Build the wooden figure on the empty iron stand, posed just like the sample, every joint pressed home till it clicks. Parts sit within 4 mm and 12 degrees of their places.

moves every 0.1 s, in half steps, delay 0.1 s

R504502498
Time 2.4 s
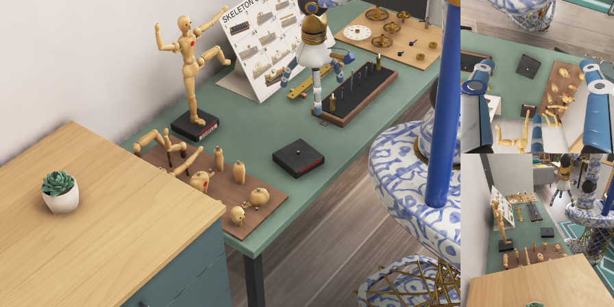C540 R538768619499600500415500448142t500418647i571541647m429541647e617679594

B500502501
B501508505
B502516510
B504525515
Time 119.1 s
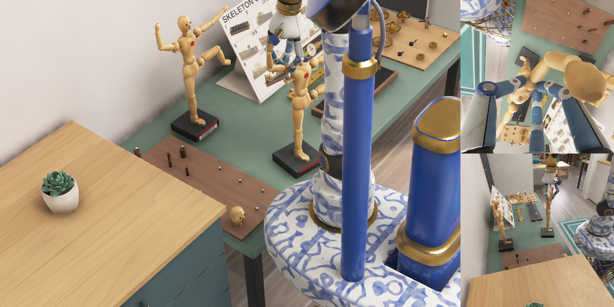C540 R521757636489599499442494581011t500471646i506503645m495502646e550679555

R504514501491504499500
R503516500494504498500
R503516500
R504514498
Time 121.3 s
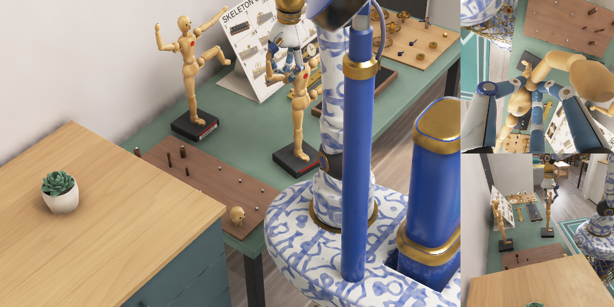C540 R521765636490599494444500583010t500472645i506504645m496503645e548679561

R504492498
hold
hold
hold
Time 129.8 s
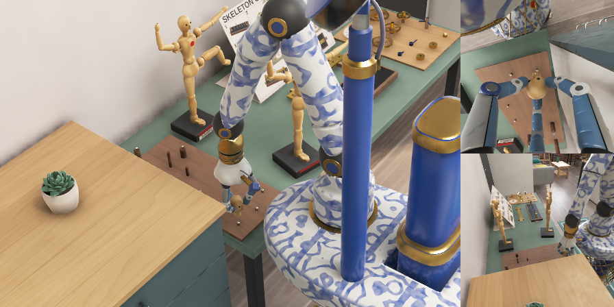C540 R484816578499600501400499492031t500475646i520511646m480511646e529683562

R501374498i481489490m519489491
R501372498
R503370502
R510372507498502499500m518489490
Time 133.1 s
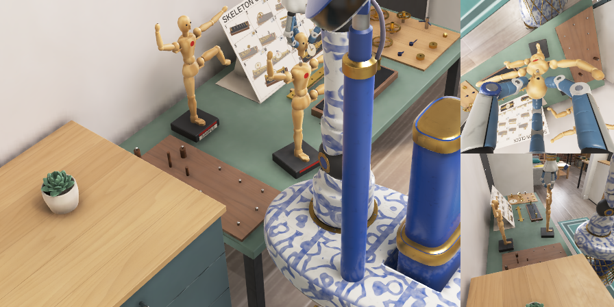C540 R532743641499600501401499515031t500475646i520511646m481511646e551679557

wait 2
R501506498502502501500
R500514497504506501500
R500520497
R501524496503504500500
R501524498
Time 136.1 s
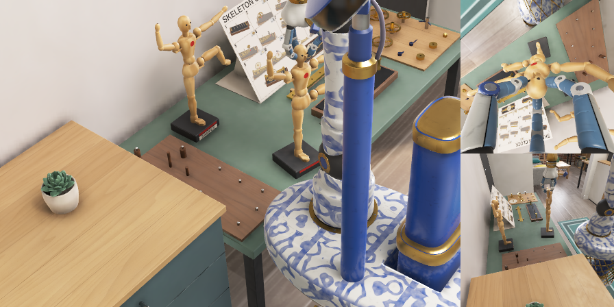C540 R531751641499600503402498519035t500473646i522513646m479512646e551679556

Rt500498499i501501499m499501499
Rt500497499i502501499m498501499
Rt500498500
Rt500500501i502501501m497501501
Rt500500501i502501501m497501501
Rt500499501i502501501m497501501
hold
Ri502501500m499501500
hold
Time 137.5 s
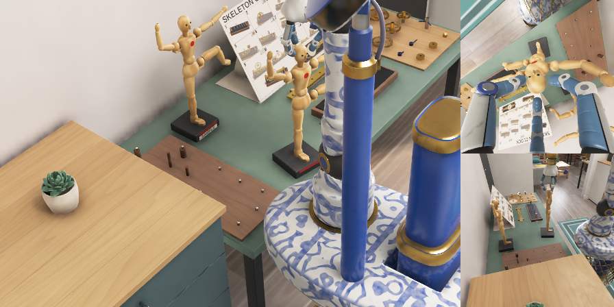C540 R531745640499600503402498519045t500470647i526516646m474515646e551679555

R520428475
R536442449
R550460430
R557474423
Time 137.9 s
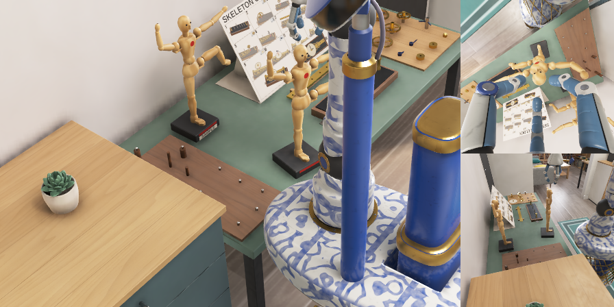C540 R537732632499600504402498519045t500470647i526516646m474515646e556679546

R558482421
R556484425e509504460
R544488441
R529492462
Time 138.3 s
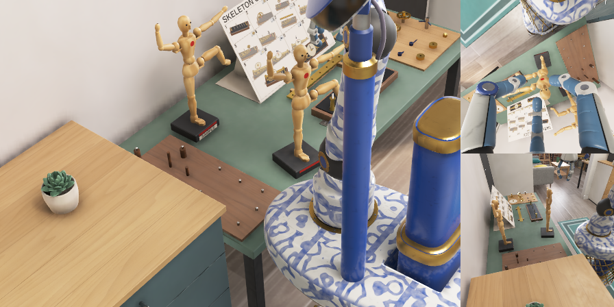C540 R547728617499600504402498519045t500470647i526515646m474515646e561680532

R517496480
hold
hold
hold
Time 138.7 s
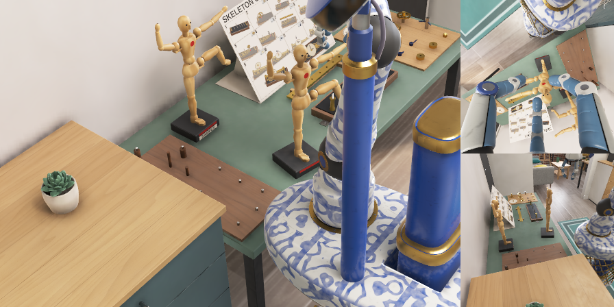C540 R549728615499600503402498519045t500470647i526515646m474515646e562681530

hold
hold
hold
hold
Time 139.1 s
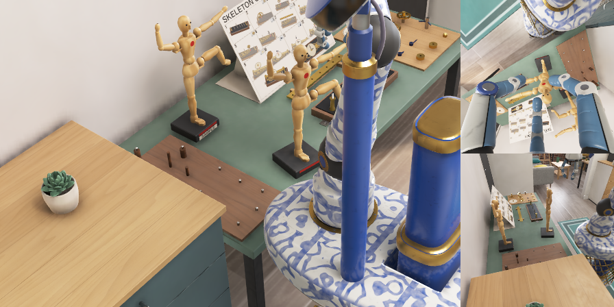C540 R549728615499600503402498519045t500470647i526516646m474515646e562681530

hold
hold
hold
hold
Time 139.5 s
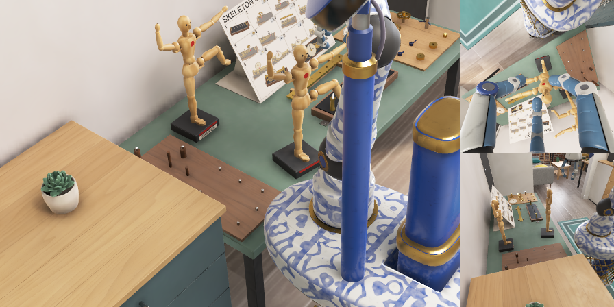C540 R549728615499600503402498519045t500470647i526515646m474515646e562681530

done
